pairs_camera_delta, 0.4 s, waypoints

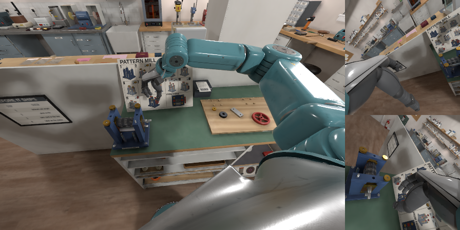R -83 -83 502, 0 67 74, -81 -43 39, 35, tips 15 22 125, 24 72 126, 6 72 125. L -376 -41 122, 0 67 74, 50 64 -58, 96, tips 15 12 123, 21 -106 124, 4 -106 125. Base. Head -30 48. Camera 1385, 0 -67 -74

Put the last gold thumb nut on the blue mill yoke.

R: position x=+139 y=-9 z=+55 rotation rx=+0.0 ry=-2.9 rz=-3.6 grip=-1 thumb thumb_x=+0 thumb_y=+0 thumb_z=+0 index index_x=+0 index_y=+0 index_z=+0 middle middle_x=+0 middle_y=+0 middle_z=+0 | L: position x=+0 y=+0 z=+0 | base forward=+0 left=+0 turn_left=+0.0
